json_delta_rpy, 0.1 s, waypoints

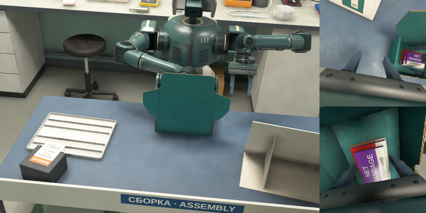R 474 -12 33, -1 0 -100, -100 1 1, 95. L 439 212 159, 48 0 -88, -1 -100 0, 58. Base. Camera 1801 -38 1013, -82 -5 -57, -8 100 3

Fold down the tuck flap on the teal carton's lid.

{"right": {"position": {"x": -1.5, "y": 0.3, "z": 39.0}}, "left": {"position": {"x": 7.7, "y": -16.5, "z": 17.7}, "rotation": {"roll": -5.7, "pitch": -0.9, "yaw": 7.4}}, "base": {"forward": 0.3, "left": -0.3, "turn_left": 0.0}}
